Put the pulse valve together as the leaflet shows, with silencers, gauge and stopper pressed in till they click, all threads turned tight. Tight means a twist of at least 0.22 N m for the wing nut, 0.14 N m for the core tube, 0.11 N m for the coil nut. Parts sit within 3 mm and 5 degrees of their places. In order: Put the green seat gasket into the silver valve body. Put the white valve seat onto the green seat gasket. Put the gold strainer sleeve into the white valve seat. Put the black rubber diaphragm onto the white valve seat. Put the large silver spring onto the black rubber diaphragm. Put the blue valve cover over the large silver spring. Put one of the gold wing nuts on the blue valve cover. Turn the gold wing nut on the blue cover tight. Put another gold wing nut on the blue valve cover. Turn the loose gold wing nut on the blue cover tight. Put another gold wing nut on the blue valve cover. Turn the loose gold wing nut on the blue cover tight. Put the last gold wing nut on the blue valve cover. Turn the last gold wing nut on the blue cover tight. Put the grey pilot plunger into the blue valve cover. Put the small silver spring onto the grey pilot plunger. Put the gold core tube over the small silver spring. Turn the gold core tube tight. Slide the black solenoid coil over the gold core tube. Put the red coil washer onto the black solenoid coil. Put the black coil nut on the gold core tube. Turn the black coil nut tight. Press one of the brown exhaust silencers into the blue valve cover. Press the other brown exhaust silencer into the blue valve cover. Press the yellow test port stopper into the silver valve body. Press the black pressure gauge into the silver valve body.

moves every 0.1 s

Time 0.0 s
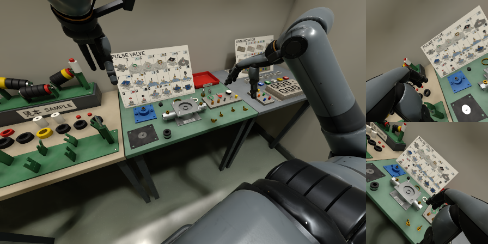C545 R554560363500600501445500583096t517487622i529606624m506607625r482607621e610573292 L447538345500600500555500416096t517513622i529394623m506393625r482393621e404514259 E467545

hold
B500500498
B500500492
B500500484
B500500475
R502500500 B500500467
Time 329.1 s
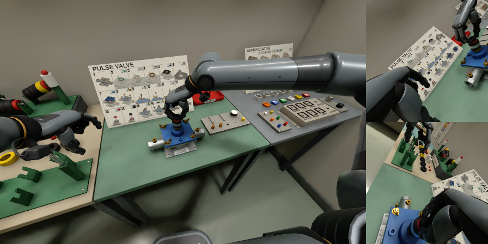C545 R494584349502600502403502525019t517530623i525566624m506566623r487542557e596525306 L428576315502598519491519402046t517496624i527411625m506456575r487460566e389516204 E492545

R499498501501542502500
R499499501501542502500e502502499
R499498501501543501500e498511507
R499499502501547501500
R499499502501551502500
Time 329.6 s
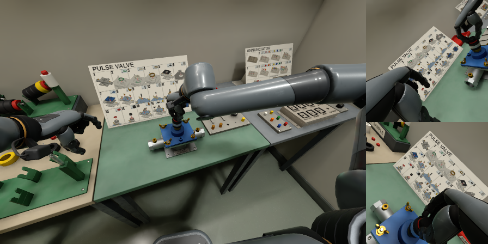C545 R494584349502600502453499588019t517530623i525566624m506566623r487542557e596526307 L428576315502598519491519402046t517496624i527411625m506456575r487460566e388516203 E492545

R500498502501554502500
R500498502501554501500e458493522
R500499502501554500500e451486519
R501498502501555500500
R501499501501555501500e449482509
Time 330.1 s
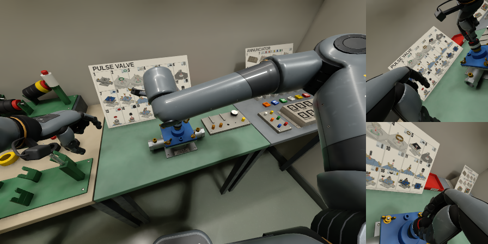C545 R494584350501600502549498587019t517530623i525565624m506566623r487542557e574523317 L428576315502598519491519402046t517496624i527411625m506456575r487460566e389516203 E492545

R502499501501554501500e447467499
R502498500501540500500e459469494
R502498500500519499500
hold
hold
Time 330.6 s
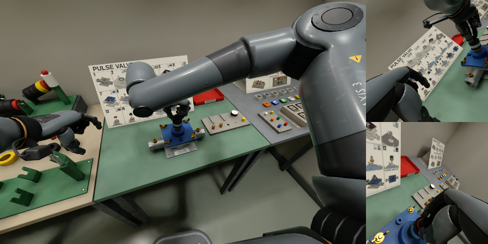C545 R494584350502600503583497556019t517530623i525565624m506566624r487542557e558513316 L428576315502598519491519402046t517496624i527411625m506456575r487460566e389516203 E492545

R501500499500500500500
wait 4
R501500500500500500500
hold
hold
hold
R502499500500499500500t501512497i500495499m500495499
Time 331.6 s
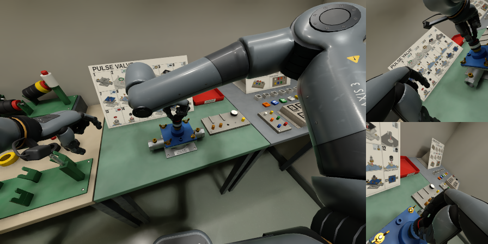C545 R494585350502600503583497556019t517530623i525565624m506566624r487542557e557513316 L428576315502598519491519402046t517496624i527411625m506456575r487460566e389516203 E492545

R503498500499497501500t500503500i500499500m500499500e502492496
R502498500499495501500t500499500i500501500m500501500e502489494
R502498499500491500500t500499500i500502500m500502500
R501499500500474499500t500499500i500502500m500502500e519493494
R501500500499455499500t500499499i500503500m500503500
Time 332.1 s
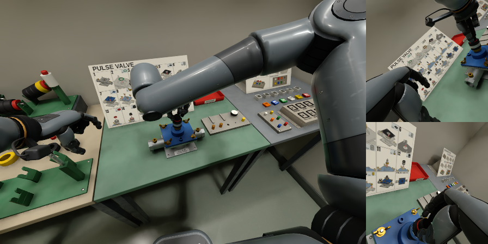C545 R494584350501600503564497577025t517526624i525567624m506568624r487542557e561509314 L428576315502598519491519402046t517496624i527411625m506456575r487460566e389516203 E492545

R501500499499446499500t500494499i501506500m500506500r500499502
R502501498499445499500t500493499m500505500r500499505
R501501499499445499500t500493500r500498506
R500501499499444499500t500497501r500499506
R500500499499445499500t500500501r500500505e541510481
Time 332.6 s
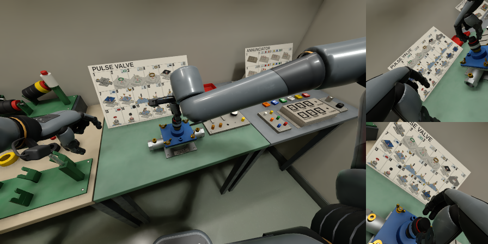C545 R494584349502600502468498595038t517518623i526573624m506573624r487540564e586514308 L428576315502598519491519402046t517496624i527411625m506456575r487460566e388516203 E492545

R500500499499446499500i500501500
R500500499499451500500r500500502
R500500500499458500500
R500500501500462500500
R500499501500463500500
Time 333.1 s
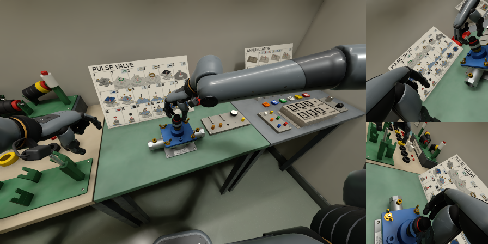C545 R494584349502600503409501541037t517520624i526574624m506573624r487540567e596516303 L428576315502598519491519402046t517496624i527411625m506456575r487460566e389516203 E492545

R500499501499463500500e499518510
R500500500499461499500e496533518
R501501499499454499500
R501501499499447499500
R499501499499445499500
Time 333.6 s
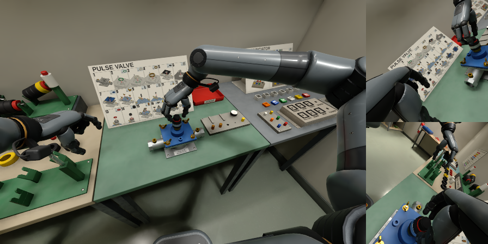C545 R494584349501600503409502459037t517520624i526574624m506573624r487540567e590529312 L428576315502598519491519402046t517496624i527411625m506456575r487460566e388516203 E492545

R499500499499451498500
R500500499499472499500
R500500499500491499500
hold
hold
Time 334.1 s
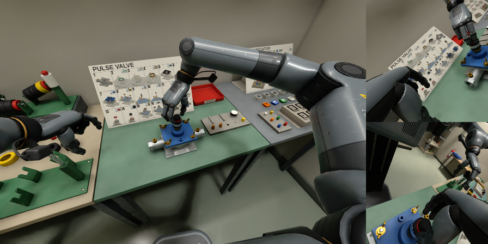C545 R494584349501600503428502430037t517520624i526574624m506573624r487540567e581535318 L428576315502598519491519402046t517496624i527411625m506456575r487460566e388516203 E492545

hold
Rt500502500
R500501500t500507500i499494501m500494501
Rt500512500i499489501m500489501
R501501500i499489500m500489500
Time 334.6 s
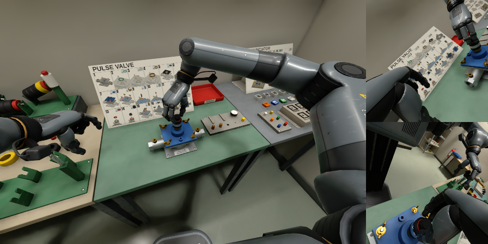C545 R494584349501600503428503431024t517526624i525567625m506566625r487540567e581535318 L428576315502598519491519402046t517496624i527411625m506456575r487460566e389516203 E492545

Rt500504499i500499499m500499499
Rt501510497i500500499m500499498r500500498
Rt502517494i500496498m500495496r500500497
Rt502519494i500493498m500493497
R499499499t501519494i499491498m500490497r500500497
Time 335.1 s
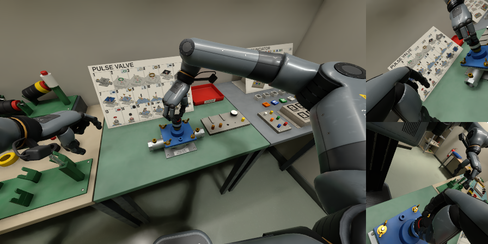C545 R495585349501600503428503431020t517530623i525566624m506566624r487540564e581535317 L428576315502598519491519402046t517496624i527411625m506456575r487460566e388516203 E492545

Ri499491498r500500497
hold
Rr500500497
hold
hold
R499499499500501500500r500501498
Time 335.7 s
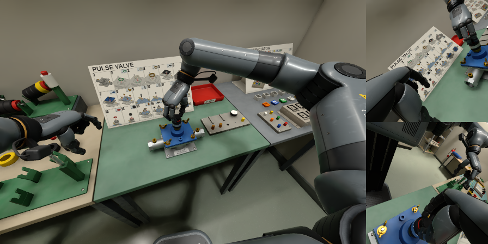C545 R495585349501600503428503431019t517529623i525565624m506566624r487540559e581535318 L428576315502598519491519402046t517496624i527411625m506456575r487460566e388516203 E492545

R499499499500503500500
R499499500500504500500
R499499500500505500500r500501498
R499499499500507500500e505495497
R499499500501521501500
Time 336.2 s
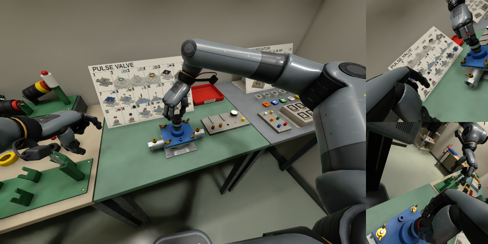C545 R495585349502600502422503437019t517529623i525564624m506566624r487542557e583534317 L428576315502598519491519402046t517496624i527411625m506456575r487460566e388516203 E492545

R499499500501540501500
R499499500501549501500e530480477
R499499501501549501500e524473476
R499499502501546501500
R499499502501543502500e510478483
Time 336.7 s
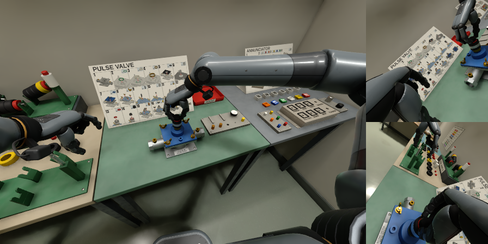C545 R494585349503600502401502513019t517529623i525565624m506566624r487542556e595524307 L428576315502598519491519402046t517496624i527411625m506456575r487460566e389516204 E492545

R500499502501541502500
R500499502501540502500
R499499502501541501500e496494501
R500499502501543501500
R500499502501547501500e481494512
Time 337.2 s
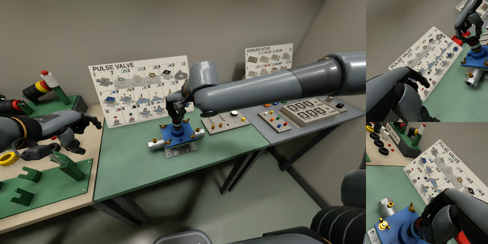C545 R494585349502600502437500578019t517529623i525565624m506566625r487542556e595518305 L428576315502598519491519402046t517496624i527411625m506456575r487460566e389516203 E492545

R500499502501552501500
R500499502501554501500e461491519
R501499502502555501500
R501499502502555501500e452492517
R502499501501554501500
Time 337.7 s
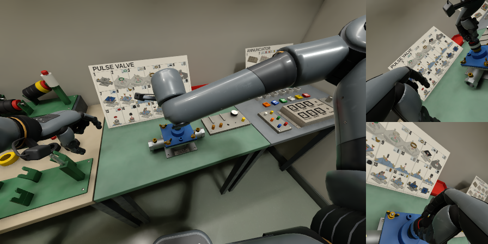C545 R494585350501600502530497595019t517529623i525564624m506566624r487542556e574515314 L428576315502598519491519402046t517496624i527411625m506456575r487460566e389516203 E492545

R502499501501554501500e453497510
R502499500500549501500e456491503
R502499499500530500500
R502499499
R502499499500501500500
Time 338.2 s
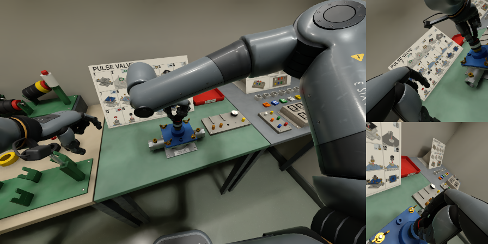C545 R494585350501600503583497556019t517529623i525564624m506566625r487542556e558512316 L428577315502598519491519402046t517496624i527411625m506456575r487460566e389516203 E492545

hold
hold
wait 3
R502499499500499500500t501515496i500494498m500493497r500501500
R502499499500498500500t500506499i500498499m500497499
R502499499500495500500t500499500i500501500m500501500r500499500
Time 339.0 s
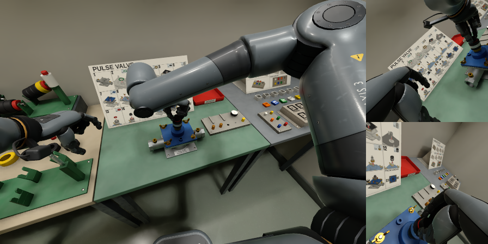C545 R494585350501600503582497557020t517529623i525565624m506566625r486543556e558512316 L428576315502598519491519402046t517496624i527411625m506456575r487460566e389516203 E492545

R502499499499490500500t500499500i500501500r500499500
R502499499499473499500t500499500i500502500m500502500
R501500499499456499500t499499500i500502500m500503500
R501501499499447499500t499496499i500505500m500505500r500500501e545499489
R501501499499445499500t499493499i501507500m500506500r500499505
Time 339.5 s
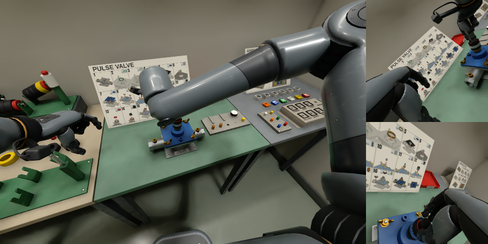C545 R494585350502600503539497592028t517525624i525568624m506569625r487542556e571512313 L428576315502598519491519402046t517496624i527411625m506456575r487460566e389516203 E492545

R501500498499445499500t499493499r500500506
R500501498499444499500t500496500r500500506e548510481
R500501499499444499500t500499501r500499505
R500500499499445499500r500499504
R500499499499451500500r500499503e521498484
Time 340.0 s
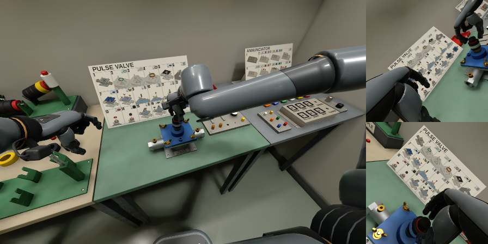C545 R494585349503600502443500582038t517519624i526574624m506574625r487540565e593516305 L428576315502598519491519402046t517496624i527411625m506456575r487460566e388516203 E492545

R500499499500457501500t500501500
R500499499500460500500
R500500500500462500500
R500499501499464500500e500519510
R500501500499463499500e499534517
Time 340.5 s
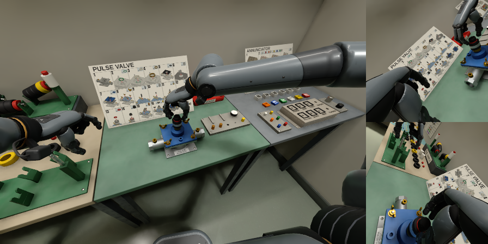C545 R494585350502600503403501523038t517520624i526574624m506574625r487540566e595518304 L428576315502598519491519402046t517496624i527411625m506456575r487460566e389516204 E492545

R501501499499456499500
R501501499499450499500
R499500499499447499500
R499500499499451499500
R500500500499470499500
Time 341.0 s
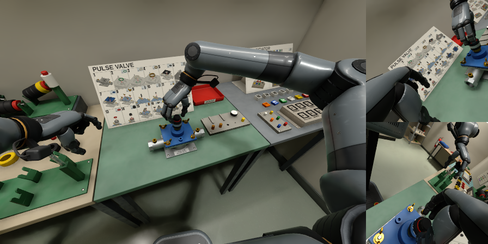C545 R494585349500600503420502440038t517520624i526574624m506574625r487540566e584533316 L428576315502598519491519402046t517496624i527411625m506456575r487460566e389516203 E492545

hold
hold
R501500499
hold
Rt500501500m500499500
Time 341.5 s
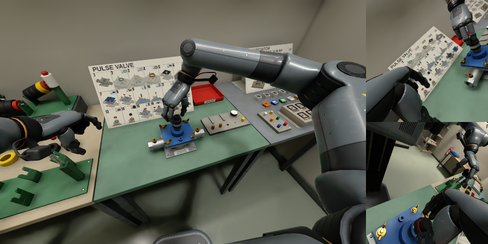C545 R494585349501600502426502433038t517520624i526574624m506574625r487540566e581534317 L428576315502598519491519402046t517496624i527411625m506456575r487460566e388516203 E492545

R499500500t500506500i500495500m500494500
Rt500512500i499489500m500488500
Rt500511500i499489500
Rt500503499i500499500m500499499
R499500500t501509497i500501499m500499498r500500498
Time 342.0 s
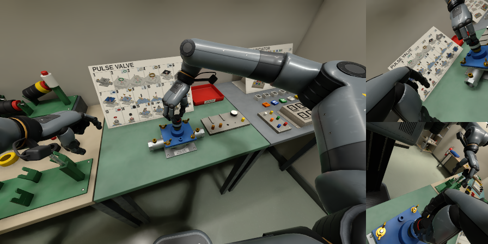C545 R494585349501600502426502433022t516526624i525565625m506565625r487540566e581534317 L428576315502598519491519402046t517496624i527411625m506456575r487460566e388516203 E492545

R499500500t502516494i500497498m500495496r500500497
Rt502519494i500494498m500493497
R499499499500501500500t502519494i499492498m500491497r500500497
R499498498500503500500r500500497
R499498498501504500500
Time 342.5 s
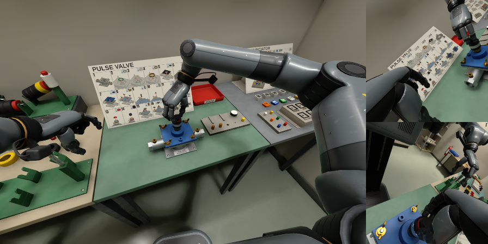C545 R494585349501600502424502435019t517529623i525565624m506565624r487540562e582534317 L428576315502598519491519402046t517496624i527411625m506456575r487460566e388516203 E492545

R499499499501505500500r500500497e504494497
R499499499500506500500
R499498499500519500500
R499498499501537501500r500501498
R499498499501547502500e530480477
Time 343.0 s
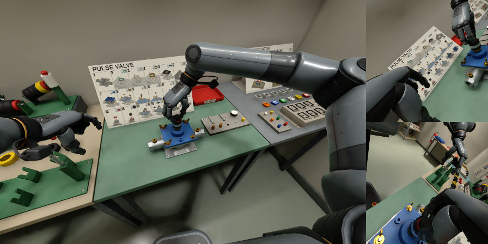C545 R494585349502600502408503462019t517529623i525565624m506564624r487540559e589531313 L428577315502598519491519402046t517496624i527411625m506456575r487460566e389516203 E492545

R499498500501548502500
R499498500501546501500r500501499e515472479
R499498500501542501500
R499498500501539502500
R499498500501540502500r500501499e501490494
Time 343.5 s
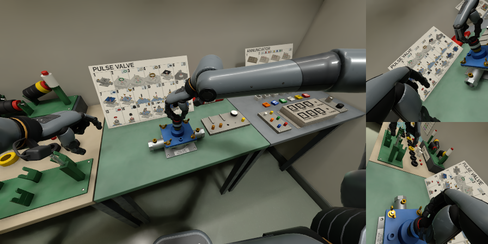C545 R494585349502600502409501541019t517529623i525565624m506565624r487542557e597519304 L428577315502598519491519402046t517496624i527411625m506456575r487460566e389516203 E492545

R499498501501541501500
R499498501501543501500e489495506
R499499501501548501500
R499498501501552502500e470492516
R499498501501553502500
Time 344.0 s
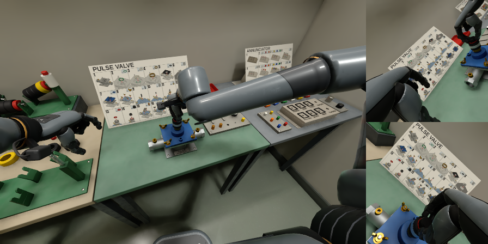C545 R494585349501600502470499595019t517529623i525565624m506565624r486543556e589516308 L428576315502598519491519402046t517496624i527411625m506456575r487460566e388516203 E492545

R499498501501553501500
R499498501501553501500e451492517
R500498501501554501500
R500498501501554501500e452498511
R500498500500548500500t501518495e457496505
